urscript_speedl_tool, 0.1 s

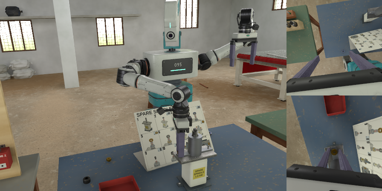R 140 516 859, 0 100 0, -1 0 100, 34. L 547 211 1262, 0 100 0, -94 0 -33, 128. Base. Camera 689, -1 29 96, 100 4 0

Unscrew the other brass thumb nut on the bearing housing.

speedl(in_tool([0.000, 0.000, 0.000, 0.00, 0.00, 0.00]), a=5) # right
rq_move(255) # right
speedl(in_tool([0.000, 0.000, 0.000, 0.00, 0.00, 0.00]), a=5) # left
rq_move(0) # left
set_base([0.000, 0.000, 0.00])
